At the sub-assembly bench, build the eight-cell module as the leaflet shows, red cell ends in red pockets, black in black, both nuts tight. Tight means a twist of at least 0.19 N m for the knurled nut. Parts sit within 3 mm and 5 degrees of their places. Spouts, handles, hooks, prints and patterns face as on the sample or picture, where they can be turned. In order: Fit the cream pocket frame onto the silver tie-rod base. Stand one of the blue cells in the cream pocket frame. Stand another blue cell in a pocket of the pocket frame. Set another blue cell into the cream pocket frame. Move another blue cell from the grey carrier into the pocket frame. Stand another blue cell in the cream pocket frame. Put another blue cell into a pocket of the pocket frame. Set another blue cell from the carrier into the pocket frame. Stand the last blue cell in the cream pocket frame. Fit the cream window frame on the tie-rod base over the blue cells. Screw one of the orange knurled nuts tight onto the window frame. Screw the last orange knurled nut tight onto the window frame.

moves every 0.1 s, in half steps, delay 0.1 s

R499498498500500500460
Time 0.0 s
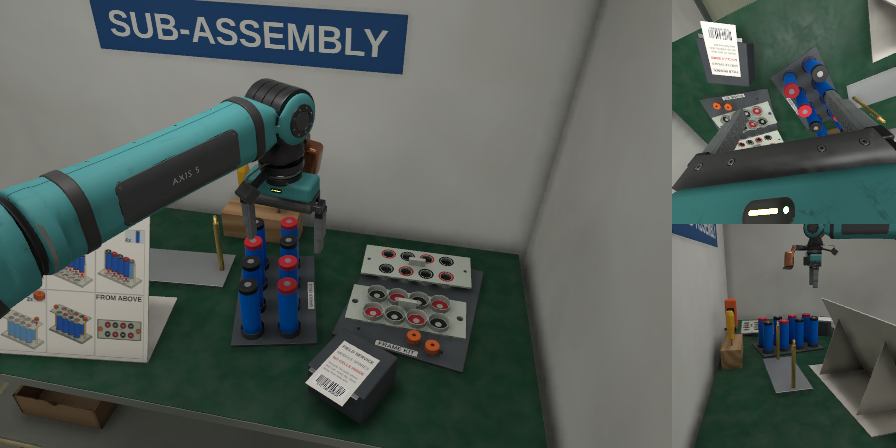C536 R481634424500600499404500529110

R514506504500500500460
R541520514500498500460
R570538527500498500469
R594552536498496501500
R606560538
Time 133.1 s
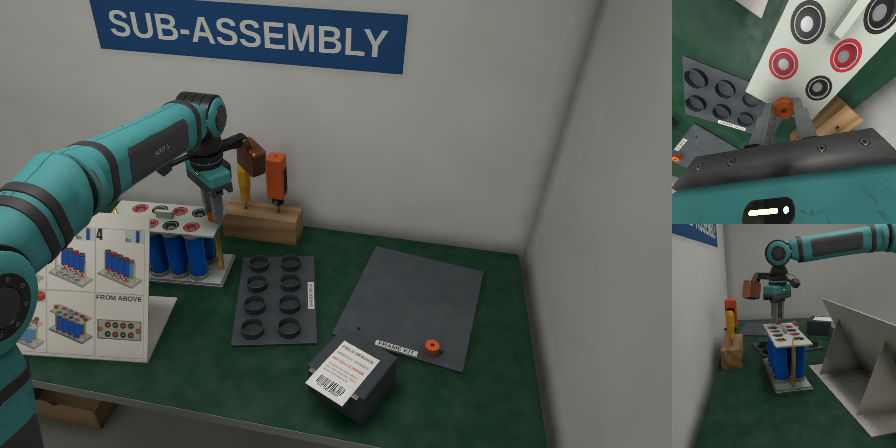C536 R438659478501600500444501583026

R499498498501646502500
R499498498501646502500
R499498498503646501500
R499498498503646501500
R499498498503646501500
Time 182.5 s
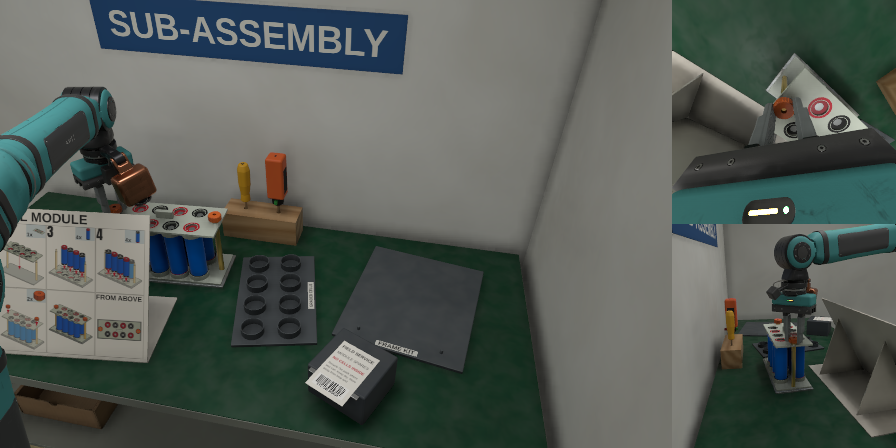C536 R382660484500600499571500571026

hold
R501498497502506499500
hold
hold
R501498497502504499515
hold
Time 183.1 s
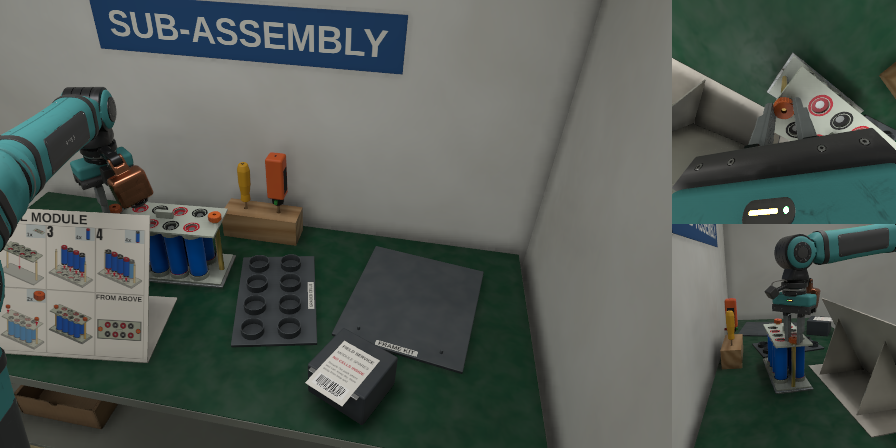C536 R382660484500600500574500568027

hold
R501496497500502500500
R502482499500502500530
R502458499
R506428498
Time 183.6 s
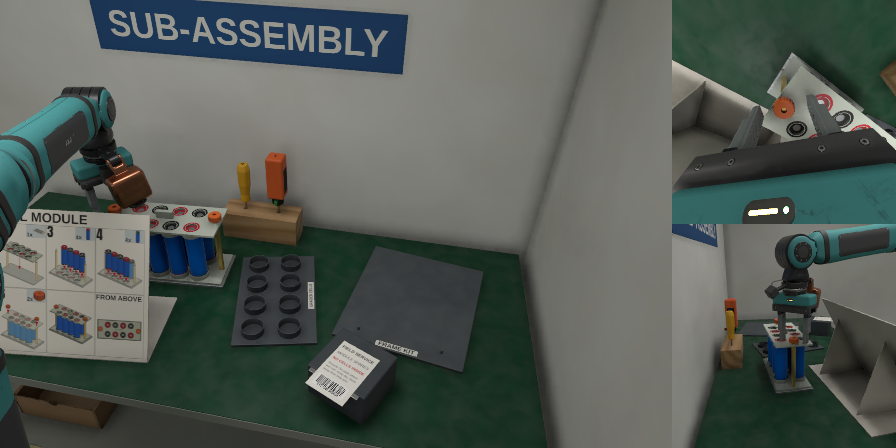C536 R382659484500600500575500566070

R513404496
R523394494
R535396492
R540408493
R540424493
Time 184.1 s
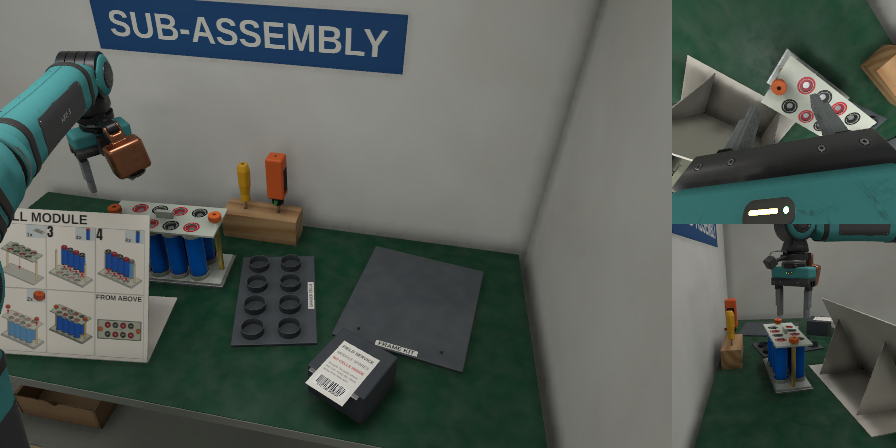C536 R386641484500600500575500566071

R532444494
hold
hold
hold
hold
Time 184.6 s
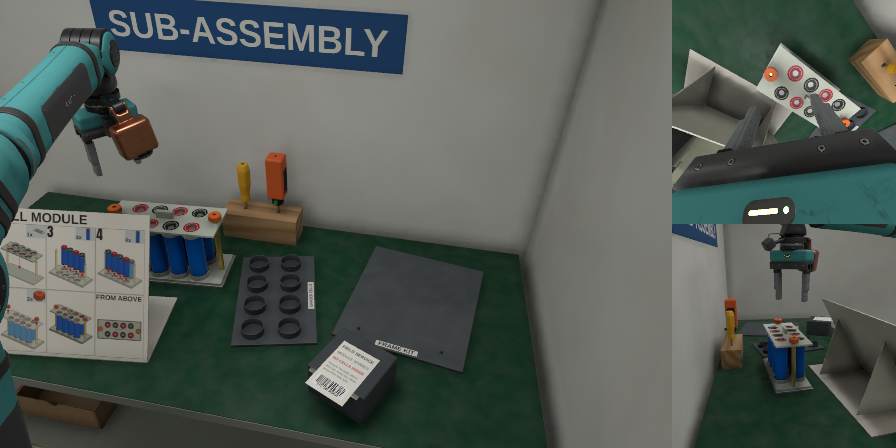C536 R391632483500600500575500566071

hold
hold
hold
hold
hold
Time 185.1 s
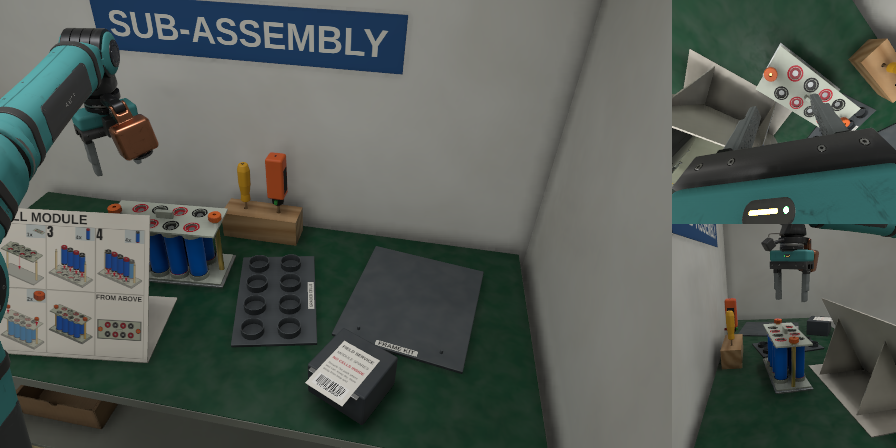C536 R391632483500600500575500566071

hold
hold
hold
hold
hold
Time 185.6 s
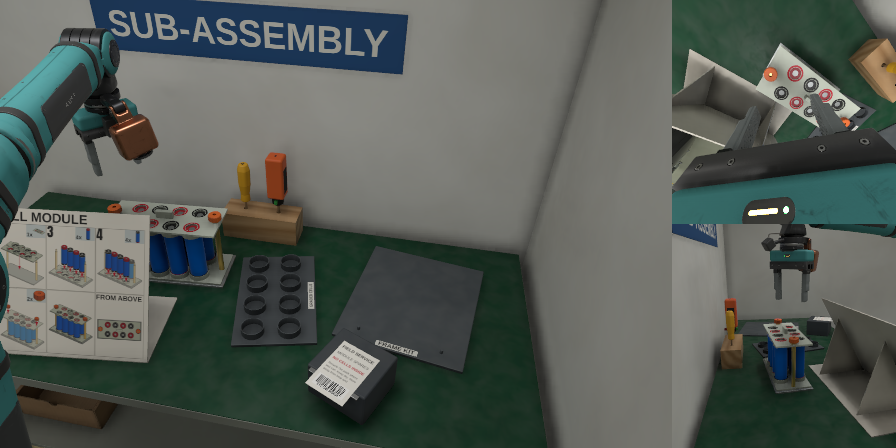C536 R391632483500600500575500566071

done
